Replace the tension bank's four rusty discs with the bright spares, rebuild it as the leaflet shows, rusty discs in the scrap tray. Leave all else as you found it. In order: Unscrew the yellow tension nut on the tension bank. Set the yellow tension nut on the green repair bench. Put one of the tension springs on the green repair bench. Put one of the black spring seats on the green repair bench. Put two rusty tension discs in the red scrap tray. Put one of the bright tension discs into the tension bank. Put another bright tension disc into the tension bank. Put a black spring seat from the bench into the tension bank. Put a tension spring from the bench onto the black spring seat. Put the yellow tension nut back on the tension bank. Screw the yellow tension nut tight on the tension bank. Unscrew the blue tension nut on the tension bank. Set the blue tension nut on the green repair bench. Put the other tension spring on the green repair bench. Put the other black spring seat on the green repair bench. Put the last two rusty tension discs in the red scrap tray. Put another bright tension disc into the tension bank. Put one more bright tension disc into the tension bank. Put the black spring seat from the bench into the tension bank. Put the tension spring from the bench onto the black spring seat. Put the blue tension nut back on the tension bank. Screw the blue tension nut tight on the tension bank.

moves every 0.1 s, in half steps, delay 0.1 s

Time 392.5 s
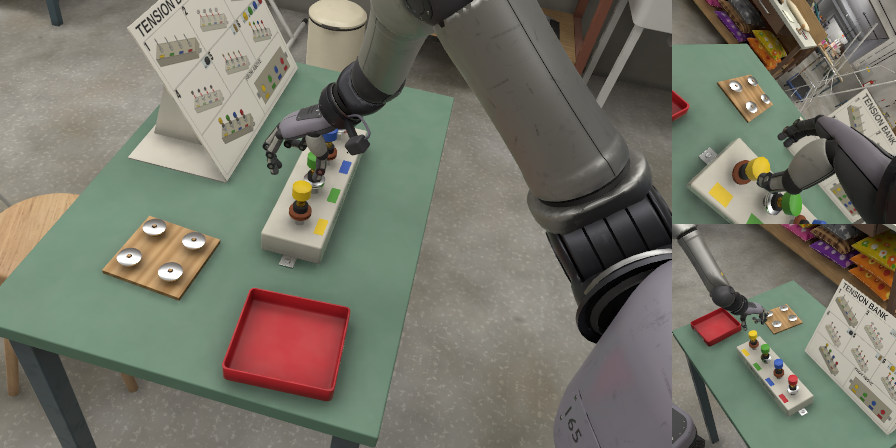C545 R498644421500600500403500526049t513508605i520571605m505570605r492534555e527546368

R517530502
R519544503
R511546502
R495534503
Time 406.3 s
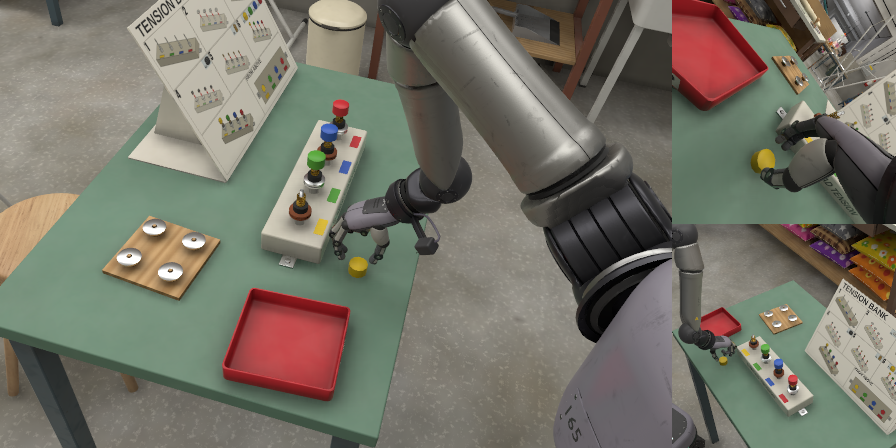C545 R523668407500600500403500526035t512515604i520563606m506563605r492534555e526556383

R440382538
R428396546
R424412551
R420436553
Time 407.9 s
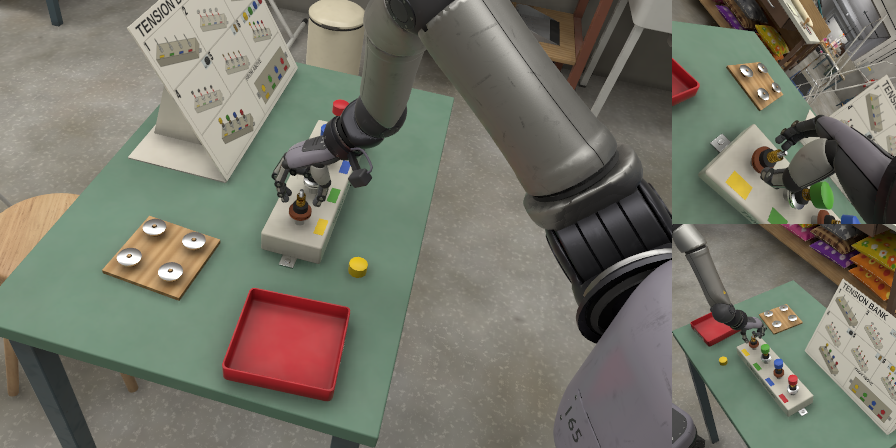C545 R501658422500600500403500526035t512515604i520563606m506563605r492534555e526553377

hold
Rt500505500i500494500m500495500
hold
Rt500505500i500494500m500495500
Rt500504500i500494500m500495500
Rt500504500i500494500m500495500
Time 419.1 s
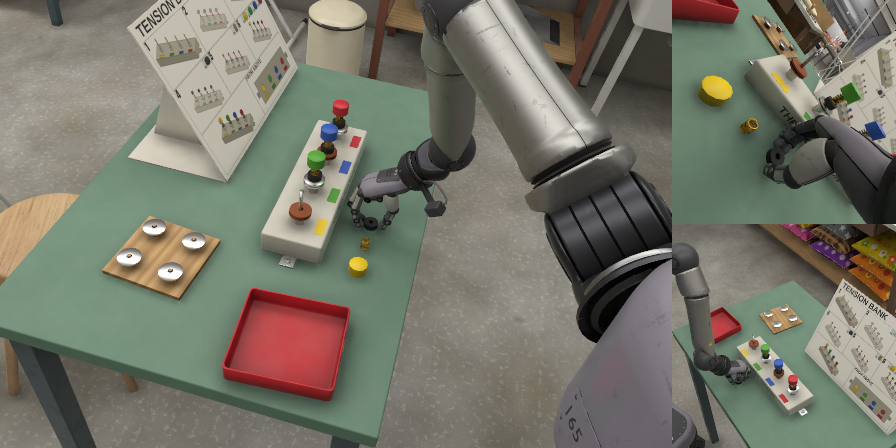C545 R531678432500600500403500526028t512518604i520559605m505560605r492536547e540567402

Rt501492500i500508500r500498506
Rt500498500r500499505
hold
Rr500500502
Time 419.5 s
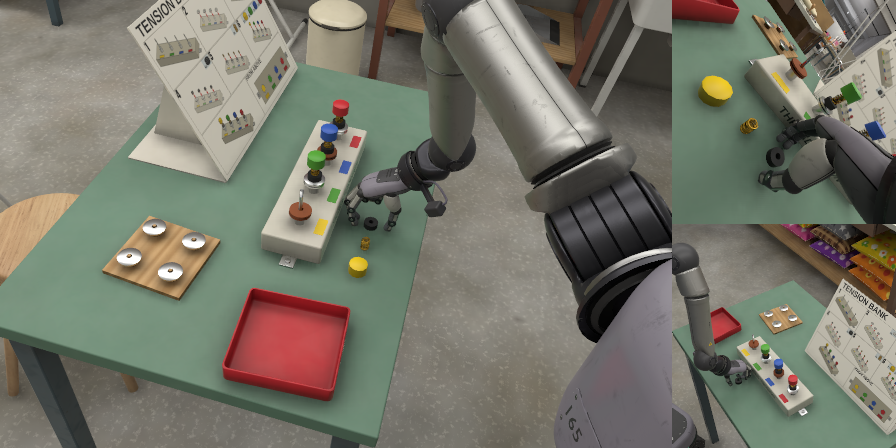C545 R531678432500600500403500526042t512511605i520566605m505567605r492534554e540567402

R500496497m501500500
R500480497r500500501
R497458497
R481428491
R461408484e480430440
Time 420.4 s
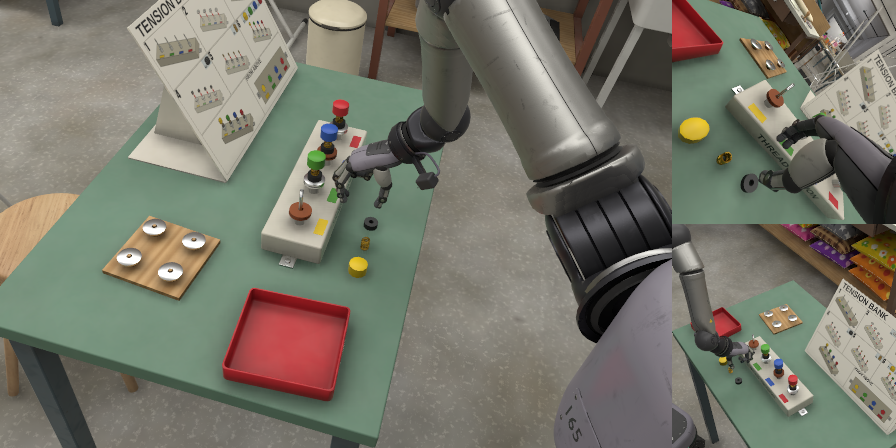C545 R522659429500600500403500526042t512512605i520567605m506567605r492534556e534551386

R408412468
R408438468
R421488472
R436538476
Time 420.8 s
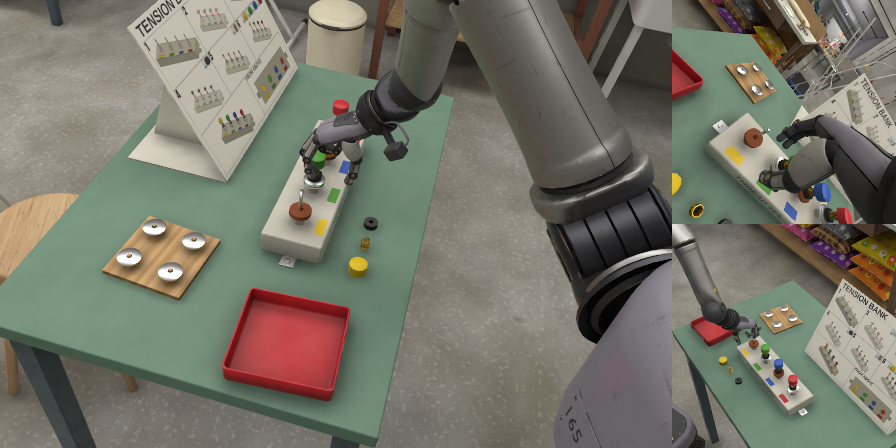C545 R508647424500600500403500526042t512512605i520567605m506567605r492534556e531545374

R458574485
R477592490
R490586496
R497570497
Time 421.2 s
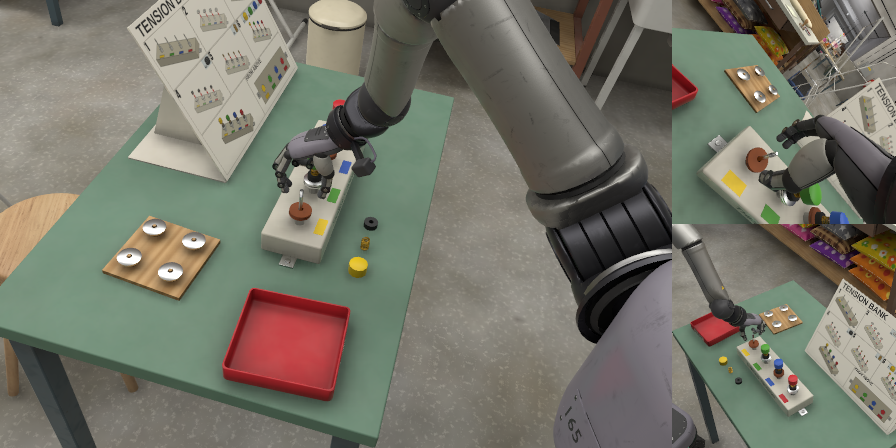C545 R501657422500600500403500526042t512512605i520567605m506567605r492534556e526553379

R501544498
hold
hold
hold
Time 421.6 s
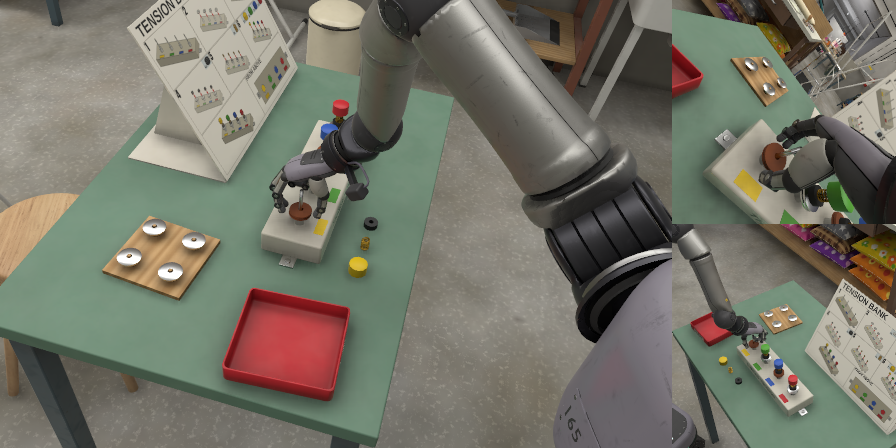C545 R501665422500600500403500526042t512512605i520567605m506567605r492534556e525557381

hold
Rt500504500i500496500m500496500
Rt500505500i500495500m500495500
Rt500505500i500495500m500495500
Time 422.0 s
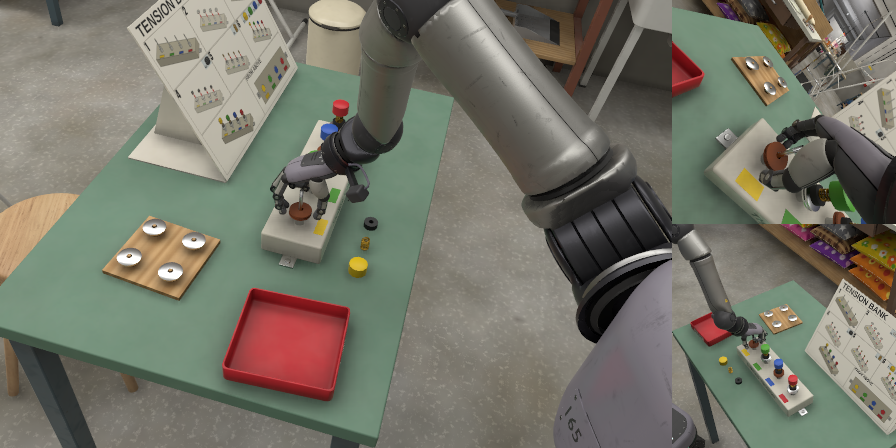C545 R501665422500600500403500526037t512514605i520564605m506564605r492534556e525557382

Rt500505500i500495500m500495500
Rt500504500i500495500m500495500
Rt500501500i499500500m500499500
Rt501506499i499498500m500498499r500500499
Rt501512497i499496499m499496498r500500497
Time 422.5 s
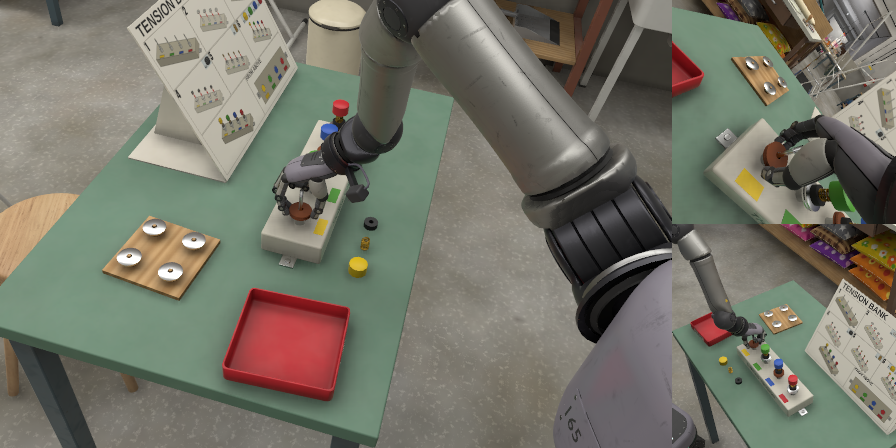C545 R501665422500600500403500526032t512516605i520561605m506561606r492534555e525557381

R500496497t501514497i499493499m499494498
R500480497
R500458497t501513497i499492498m500492498r500500498
R501436498r500500498
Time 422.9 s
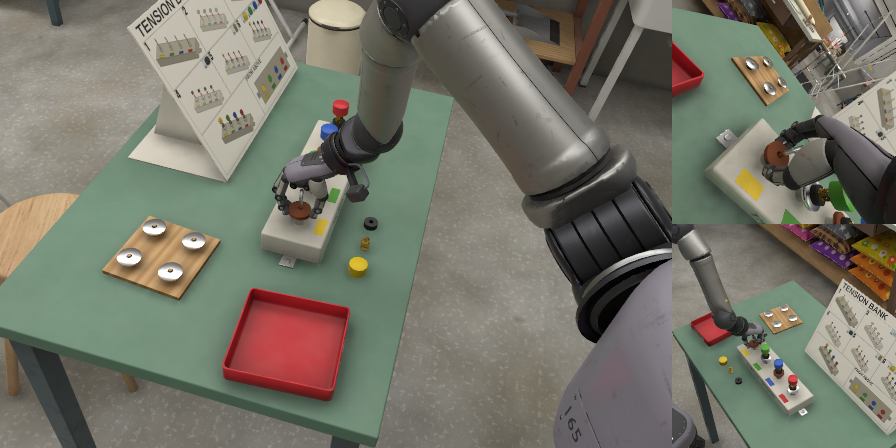C545 R501664422500600500403500526029t513519604i520560605m505560605r492534553e526555380

R500420497t500514497r500500498
R503416497
R502422491500498500500r500500498
R504446471500492500500
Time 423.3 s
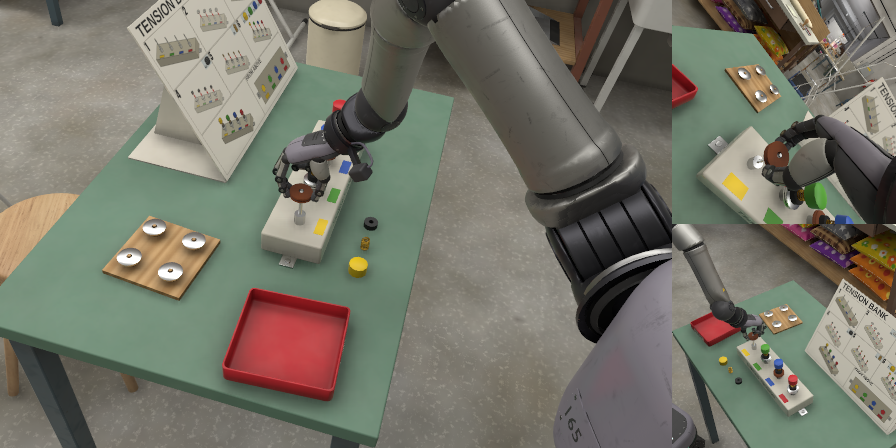C545 R501652422500600500403500526029t512518604i520560605m505560605r492534551e529548374

R506474447500484500500
R508508417500476500500r500501498
R512534394500470500500
R514550377500464500500
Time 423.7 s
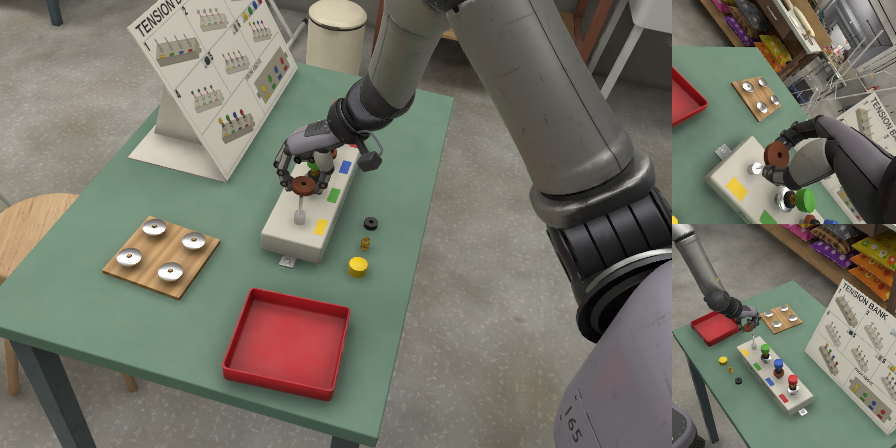C545 R501649414500600500402500518029t512518604i520560605m505560605r492534548e530544370

R516560371500462500500
R516562368500462500500r500501499
R516564368500462500500
R515566370500462500500
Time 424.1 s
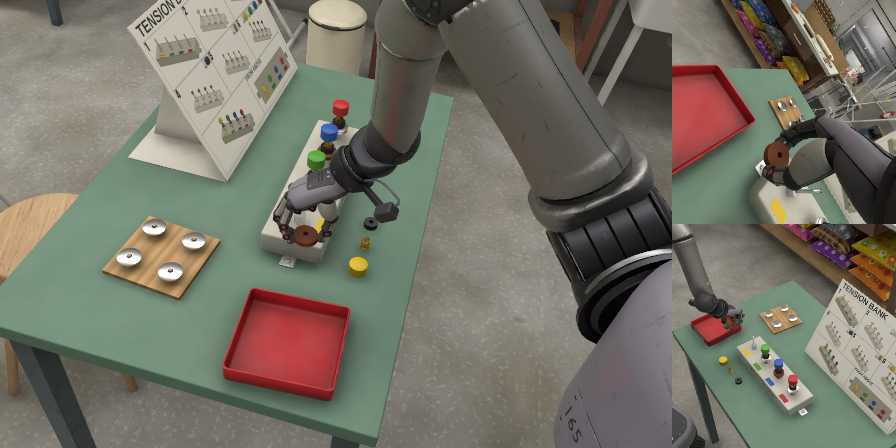C545 R503658394500600500400500498029t512518604i520560605m505560605r492535547e525547367

R515568378500464500500
R513570403500468500500
R509568434500476500500
R506562463
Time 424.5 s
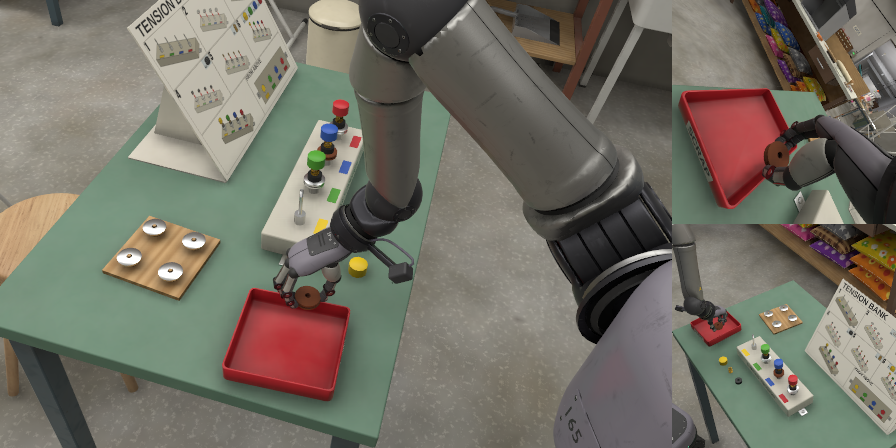C545 R505669376500600501402500479029t512518604i520560605m505560605r492536547e517556365

R503552481499492502500
R502534491
hold
R501506498500500500500
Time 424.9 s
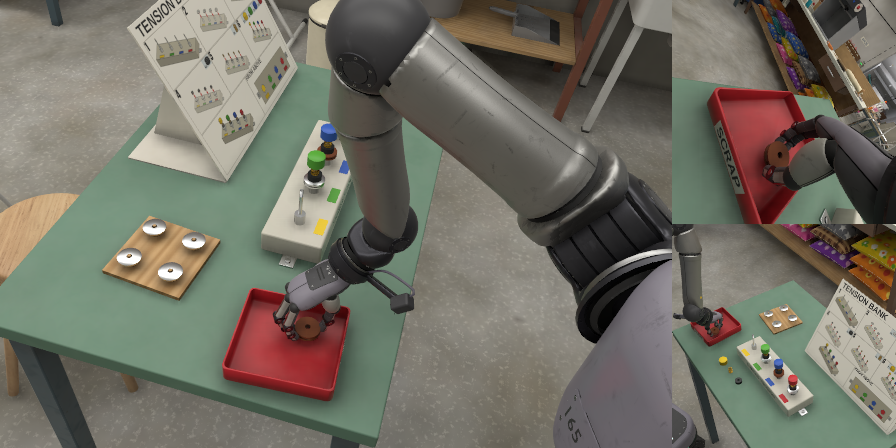C545 R506677373500600500403500474029t512518604i520560605m505560605r492536547e513563367

hold
hold
hold
Rt500511498i500495499m500495499
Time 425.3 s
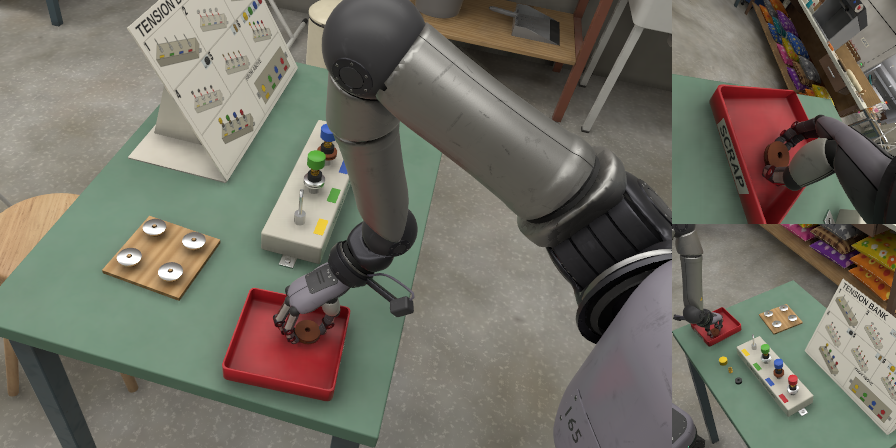C545 R506677373500600500403500474029t512518604i520560605m505560605r492536547e513563367

Rt500504500i500498500m500498500
Rt500499500i500501500m500501500
Rt500498500i499502500m500502500
Rt500497500i500504500m500503500
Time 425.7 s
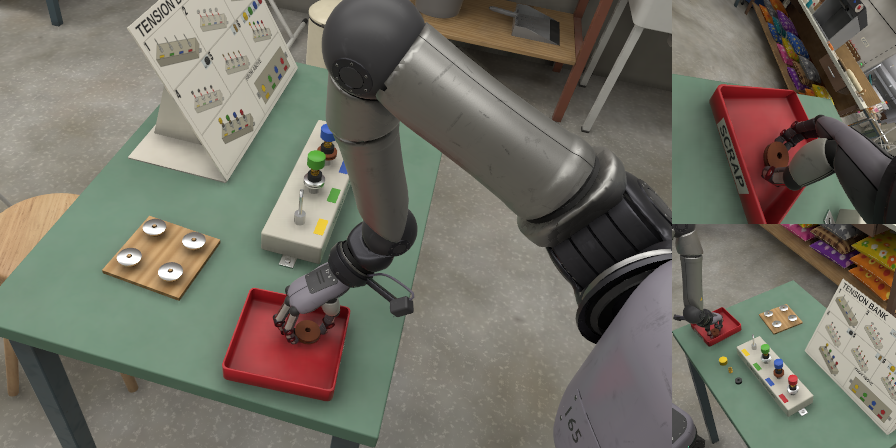C545 R506677373500600500403500474032t512516605i520561605m505562605r492536547e513563367

Rt500496500i500504500m500504500
Rt501496500i500504500m500504500r500499504
Ri500503500
Rr500499504
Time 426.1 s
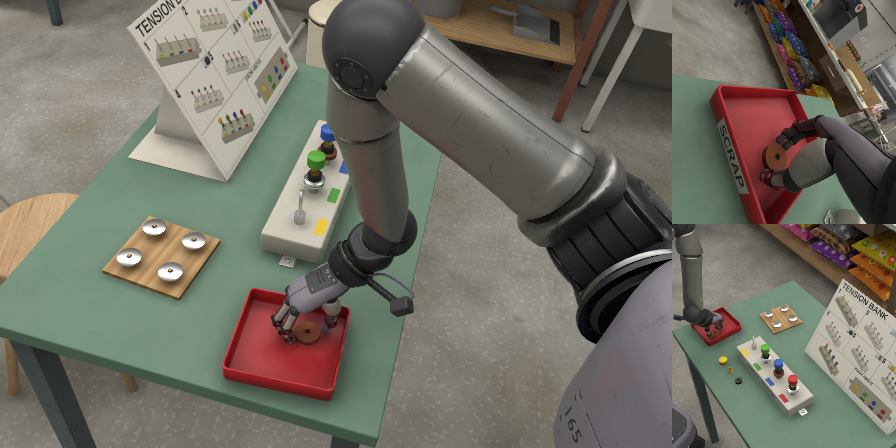C545 R506677373500600500403500474040t512513605i520565605m505566606r492535550e513563367

Rr500499505
R501494498
R498478499500502500500r500500504
R494458500500504500500r500500502
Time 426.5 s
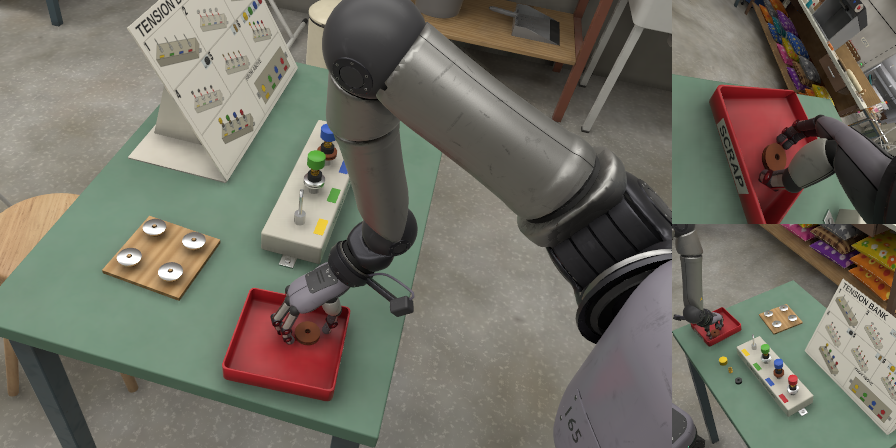C545 R506677373500600500403500474042t513512605i520566605m505566606r492534554e514562367

R472442511500512500500
R443438523500520500500
R412452538500528500500
R390470548500534500500
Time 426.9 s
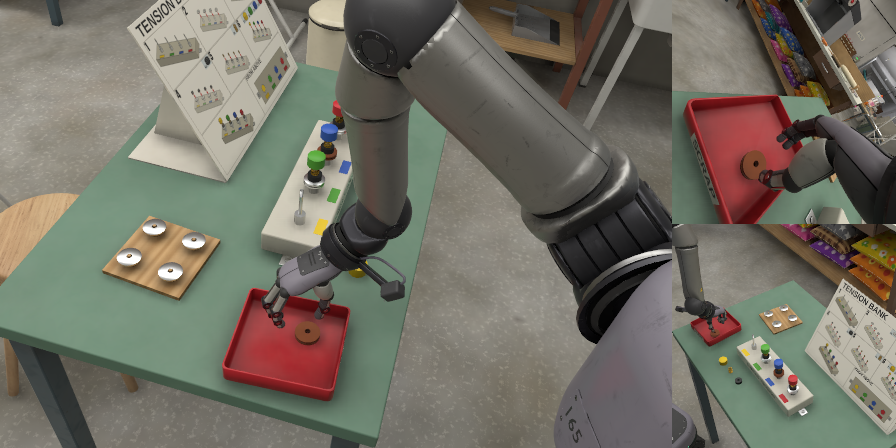C545 R499668376500600500401500483042t513512605i520566605m505566606r492534555e518554364

R375486553500536500500
R369496556502536501500
R367500556502536501500
R368500555502536501500
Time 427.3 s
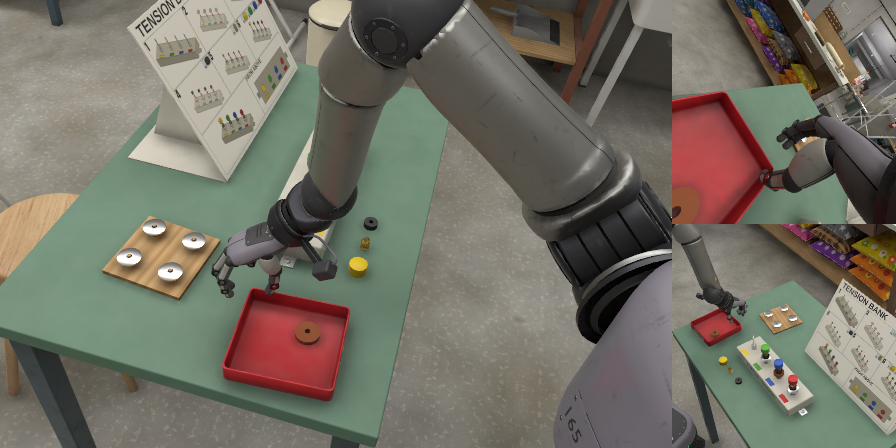C545 R479667385500600500400500502042t513512605i520566605m505566606r492534555e518555365

R371500555500536500500
R378500553502534501500
R398500544502530501500
R423500534502522501500
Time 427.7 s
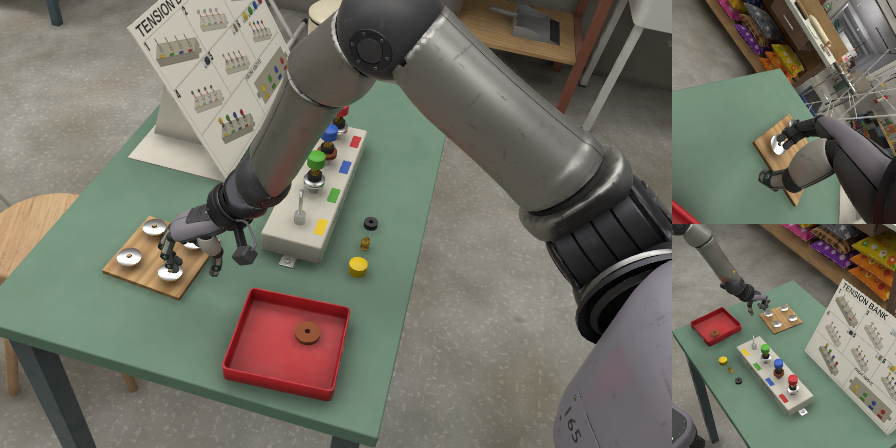C545 R460668393501600500402501520042t513512605i520566605m505566606r492534555e516561370

R453498520500514503500
hold
hold
R498498499
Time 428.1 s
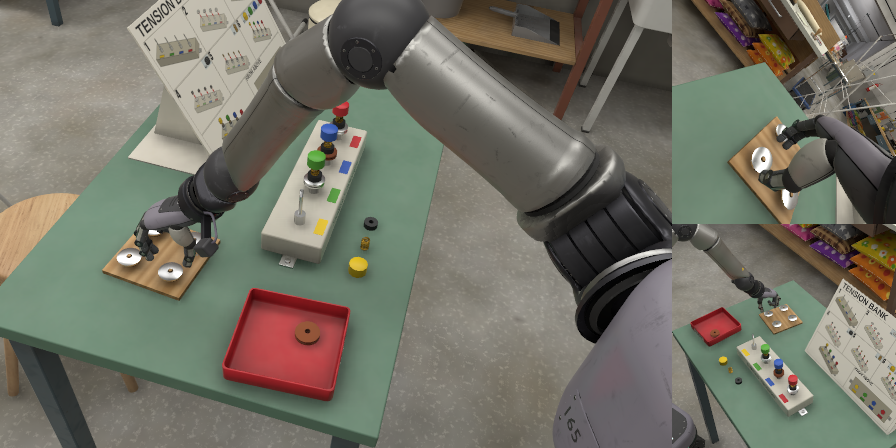C545 R454668396500600500403500526042t513512605i520566605m505566606r492534555e515563371

hold
hold
hold
R503512497
R503528497
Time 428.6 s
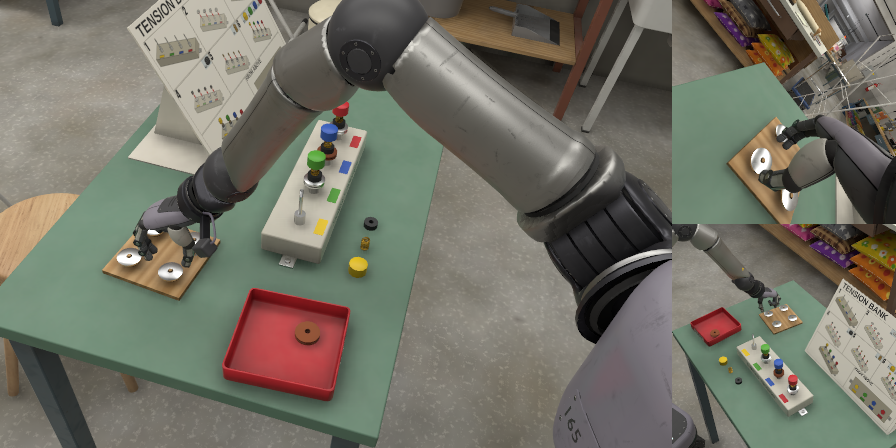C545 R454668396499600500403499526042t513512605i520566605m505566606r492534555e514564371

R503538497
R503540497501500498500
R503528497
R500516497
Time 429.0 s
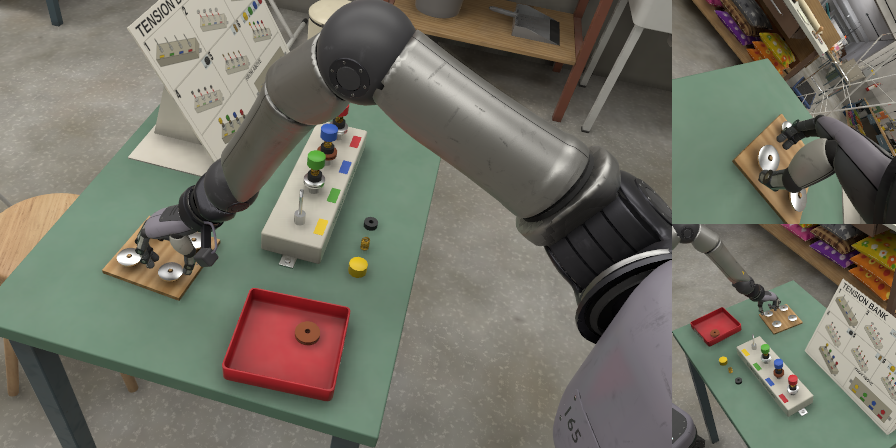C545 R454673396500600500403500526042t513512605i520566605m505566606r492534555e512567370

R501506498
hold
hold
hold
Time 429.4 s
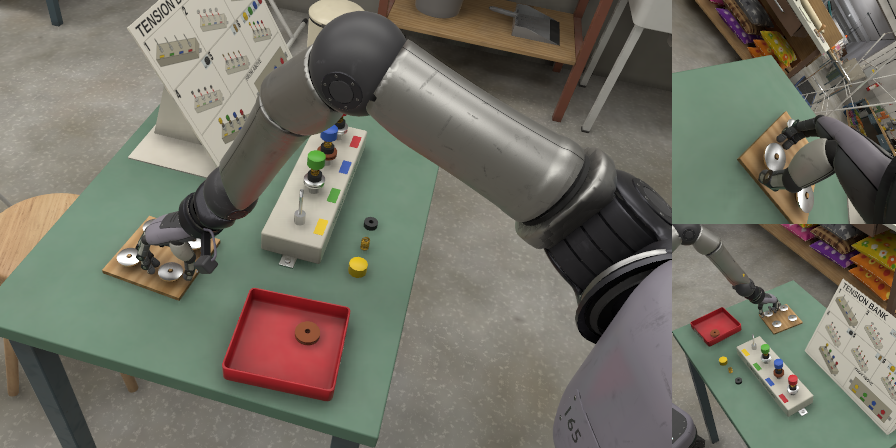C545 R454675396500600500403500526042t513512605i520566605m505566606r492534555e511569369

hold
Rt500504500i500496500m500495500
Rt500508500i500492500m500492500
Rt500506499i500498500m500497499
Rt500502500i500498500m500497500
Rt500499500i500495500m500499500
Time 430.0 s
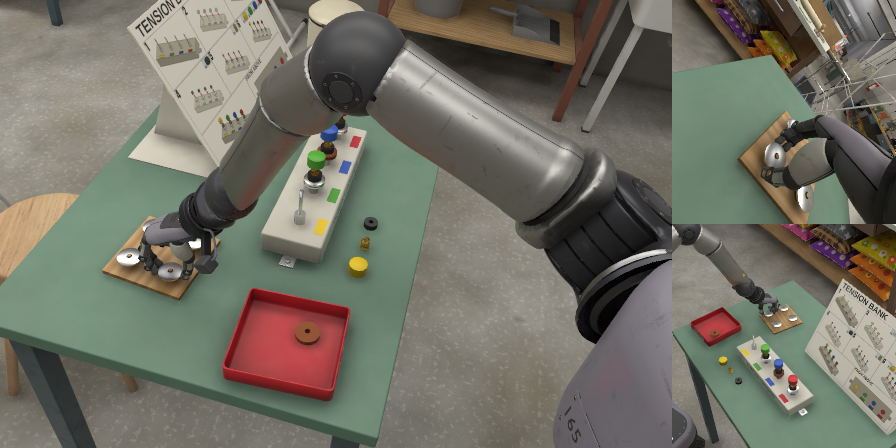C545 R454675396500600500403500526032t513517604i520562605m505562605r492534555e511569369

Ri500495500m501500500
Ri500498500
Rt500507499m500497499
Rt501510498i499498499m500495499r500500497
hold
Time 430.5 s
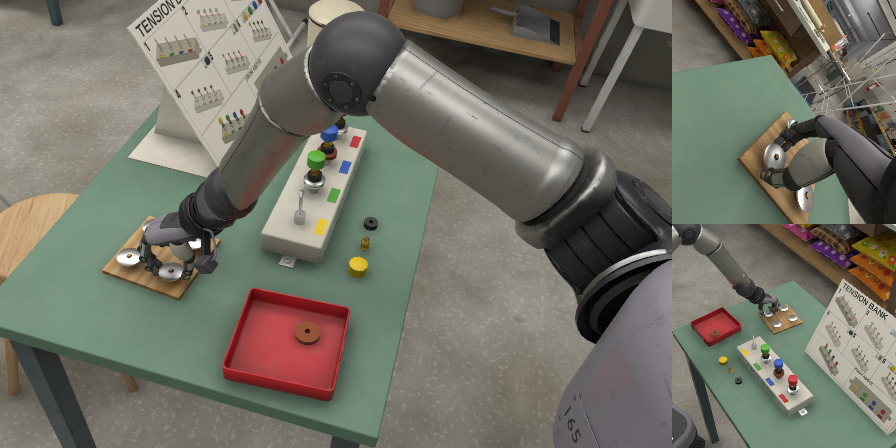C545 R454675396500600500403500526031t513517605i520560606m505560605r492534555e511569369

R501494498t501509498i499496499m500495499
R501480498t500510498i500494499m500494498r500500498
R506462500t500511498r500500498
R522444508t500512498i500493499m500493498r500500498
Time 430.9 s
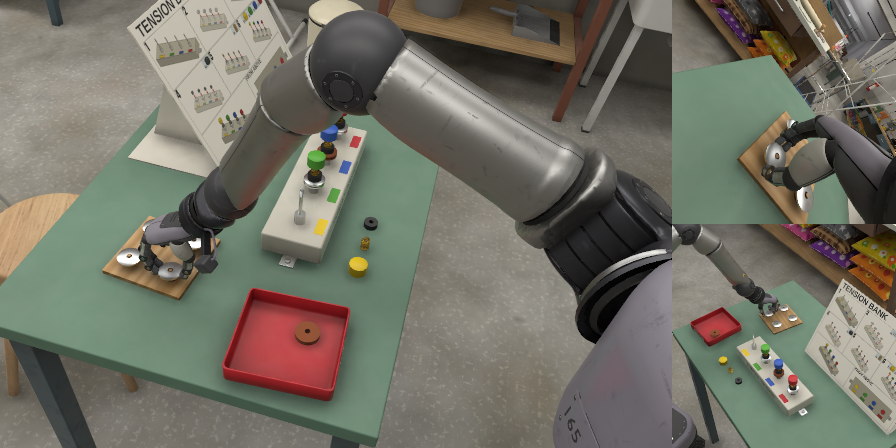C545 R454674396500600500403500526029t513518604i520560605m506560605r492534552e512567370

R543434521i499494499r500500498
R569434536t501513497r500500498
R591438547m499493498r500500498
R606442555t501514497r500501498
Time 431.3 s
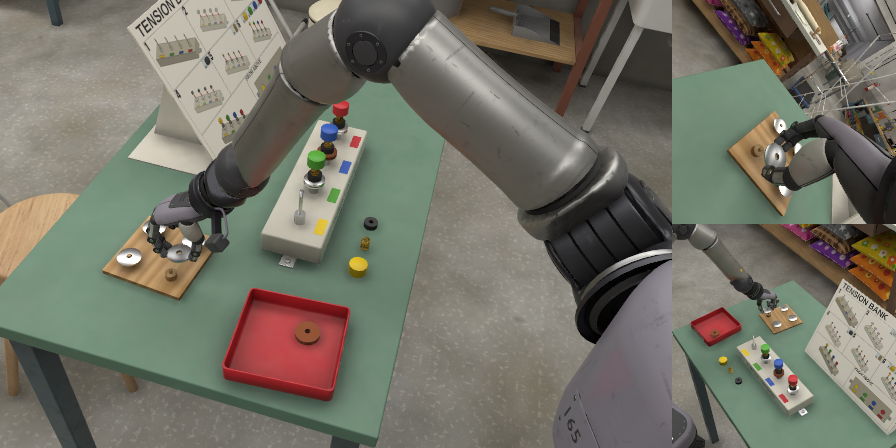C545 R460664400500600501403500526029t513518604i520559605m506560605r492534550e520558374

R612446557t501515497i499493499m499492498e587440552
R613448558t501516496i499492498e598446555
R613450558t501517496m500491497r500501499e605452553
R613450558e592456534
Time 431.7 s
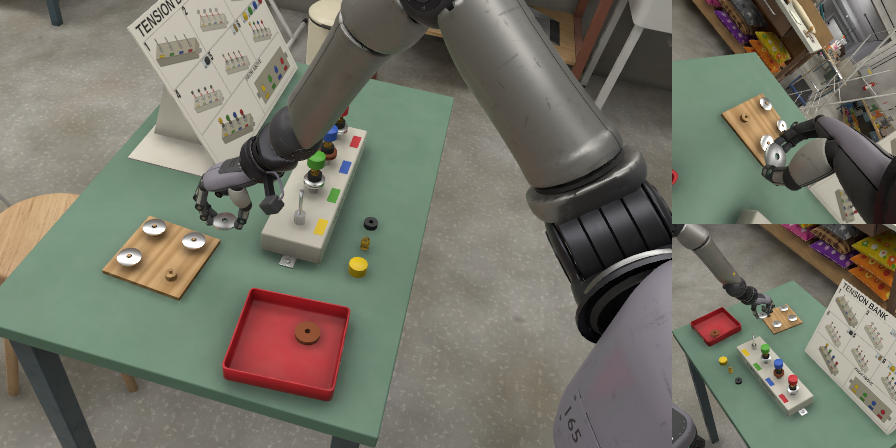C545 R477656409500600501403499526028t513518604i520559605m505560605r492535548e534548382

R612454557498500499500e563460507
R605464553e524470484
R591476544e494484474
R563496531e473502479
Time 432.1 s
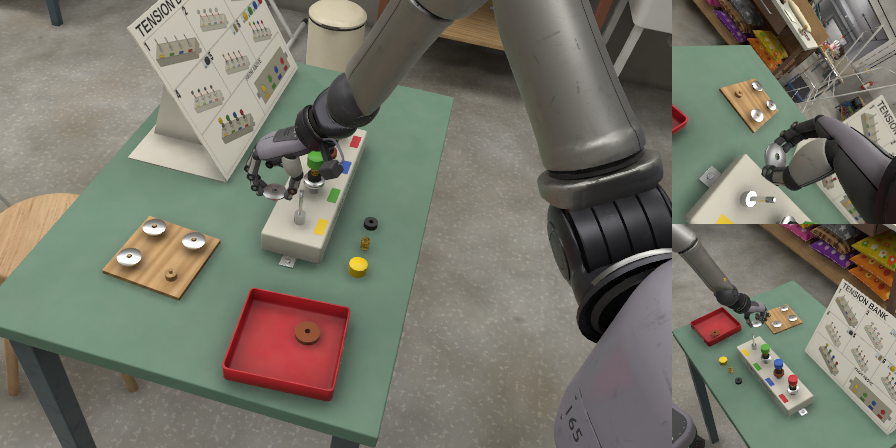C545 R494649418499600500403499526028t513518604i520559605m505559605r492536547e541543382

R537514519e470514492
R518518507
hold
R503504500
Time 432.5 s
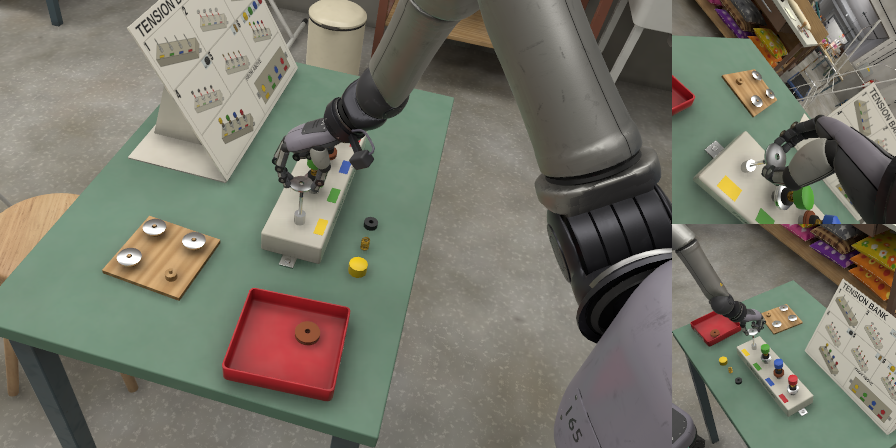C545 R500651422500600500403500526028t513518604i520559605m505559605r492536547e537545381

hold
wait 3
R500500497
R500504497
R500510497
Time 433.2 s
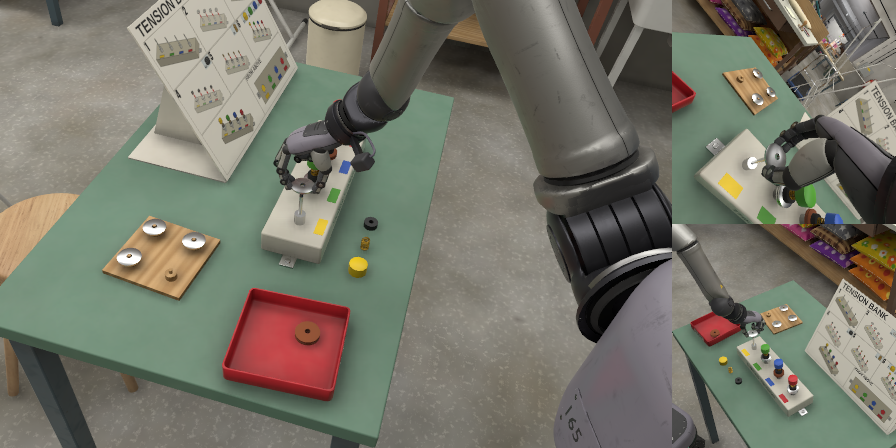C545 R501651422500600500403500526028t513518604i520559605m505559605r492536547e537545381

R500514497
R498518499
R500524497t500517496r500501500
R500532497
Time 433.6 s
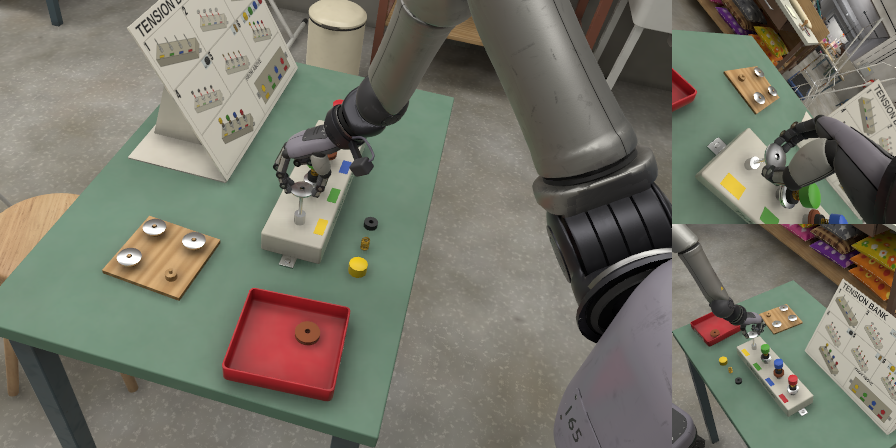C545 R500654422500600500403500526028t513518604i520559605m505559605r492536547e536547382

R501540498
R501546498
R501546498
R501540498
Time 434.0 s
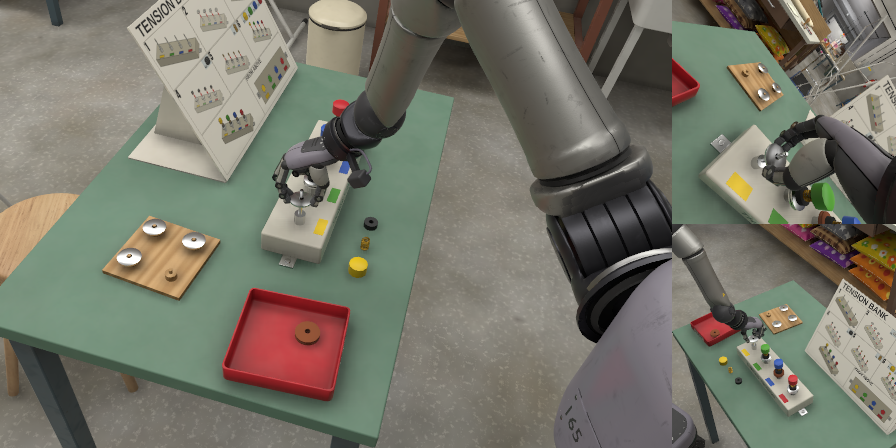C545 R501660422500600500403500526028t512518604i520559605m505559605r492537547e534551386

R501528498
hold
hold
hold
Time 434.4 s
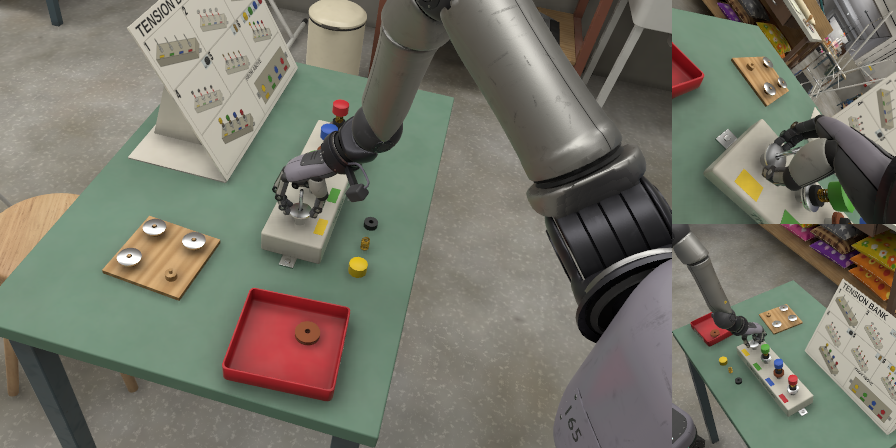C545 R501665422500600500403500526028t512518604i520559605m505559605r492537547e533554387

hold
Rt500513497i499494499m500494498
Rt500504499i500498499m500498499
Rt500499500i500501500m500501500
Rt500498500i500502500m500502500
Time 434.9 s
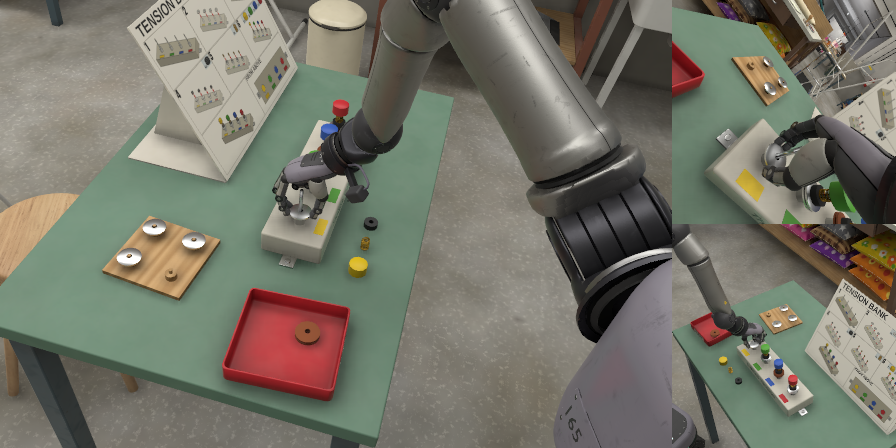C545 R501665422500600500403500526030t512518604i520559605m505560605r492537547e533554387

Rt500497500i500503500m500503500
Rt500496500i500504500m500504500
Rt500495500i500505500m500505500r500498503
Rt500497500r500499504
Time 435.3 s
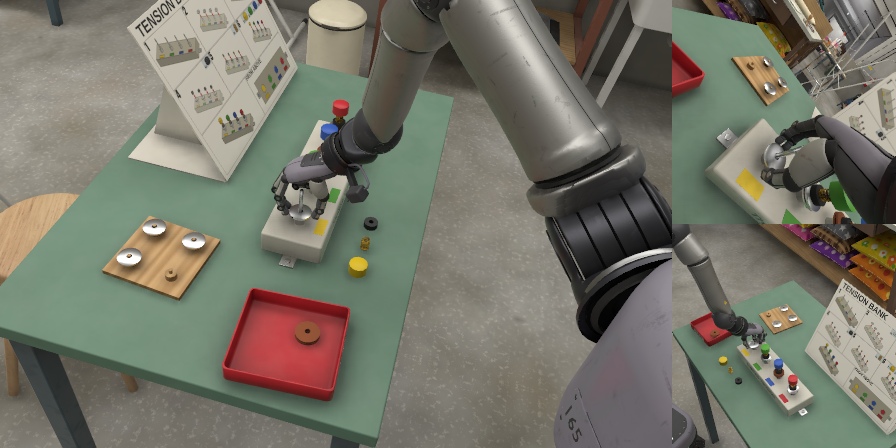C545 R501665422500600500403500526037t512514604i520563605m505564605r492536547e533554387

Rm500502500r500499504
Rr500499505
R500496497
R498482496r500499503
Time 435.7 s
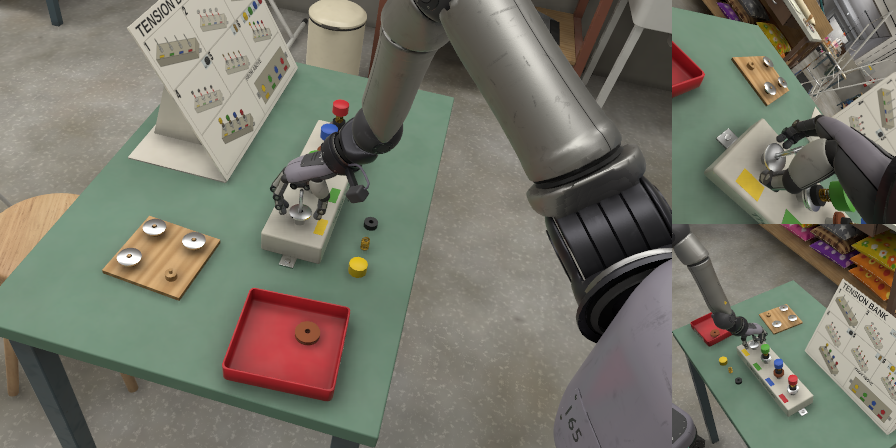C545 R501665422500600500403500526042t512512604i520566605m505567605r492534553e533554387

R495468493
R477464475r500500501
R456474456
R426492436
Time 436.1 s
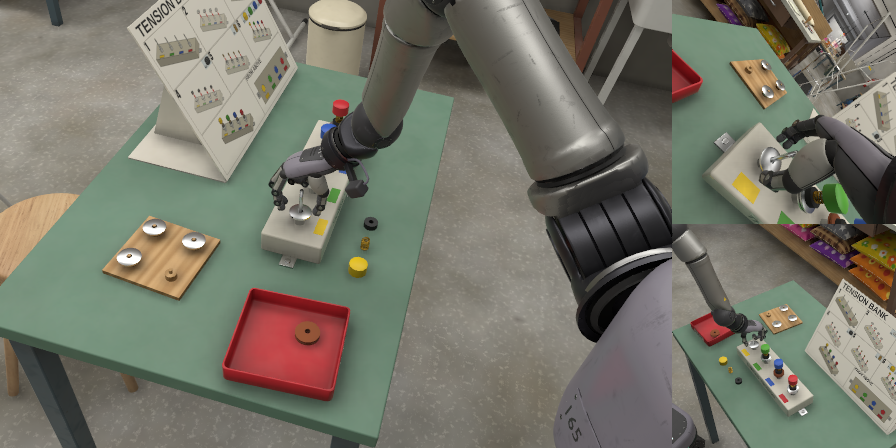C545 R499661420500600500403500526042t512512604i520566605m505567605r492534555e533551384

R404510428
R385524437
R372530458
R367530483
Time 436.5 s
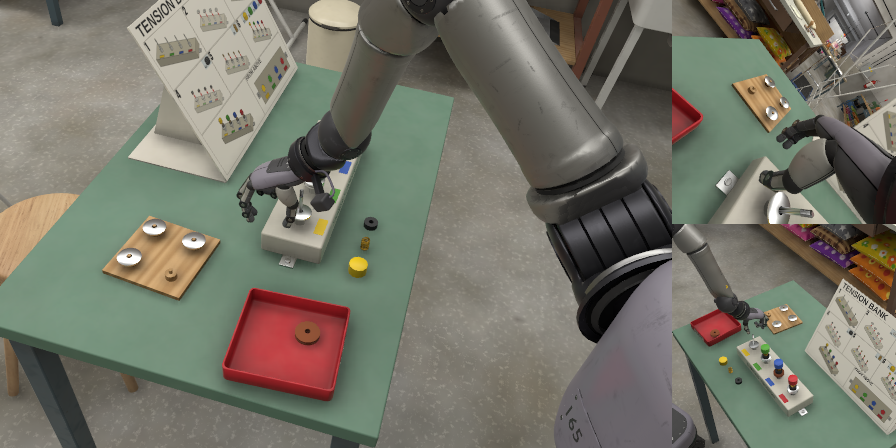C545 R484662410501600500403500526042t512512604i520566605m505567605r492534555e525554378

R370528504
R392522515
R418516519
R450506515
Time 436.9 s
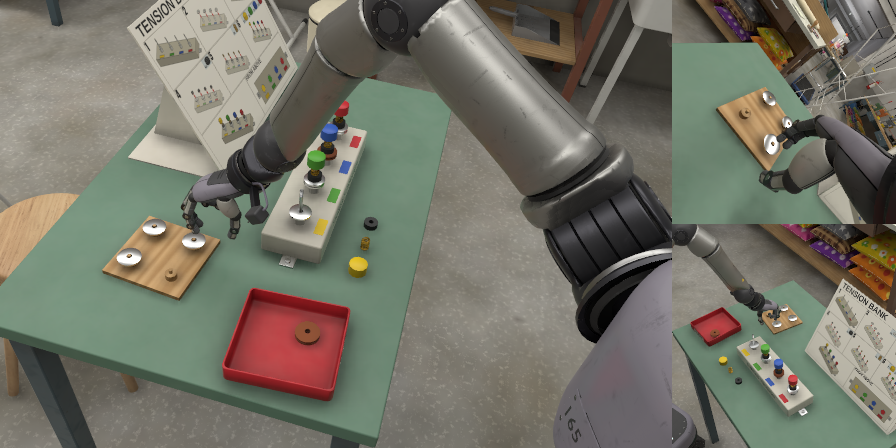C545 R465667410501600500403501526042t512512604i520566605m505567605r492534555e523563384

hold
R490498505
hold
hold
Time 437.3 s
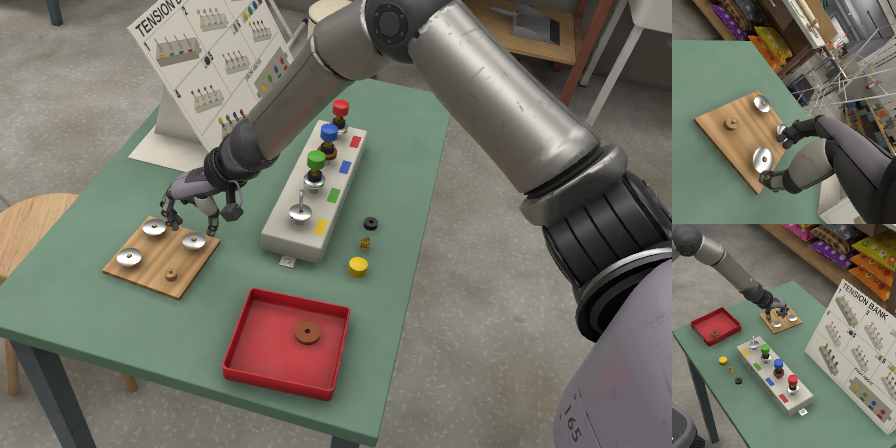C545 R460668412500600500403500526042t512512604i520566605m505567605r492534555e524565388

hold
hold
R501512498
R501526498
R501538498
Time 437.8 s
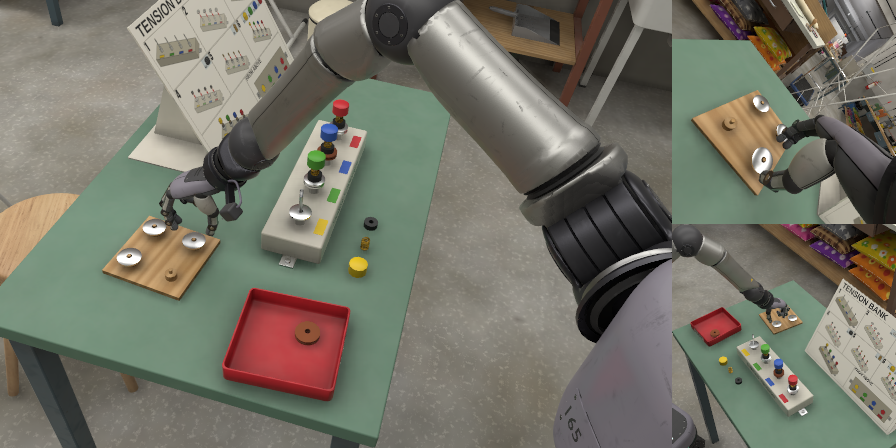C545 R460669412500600500403500526042t512512604i520566605m505567605r492534555e523567387

R500540497
R501528498
hold
R503506497
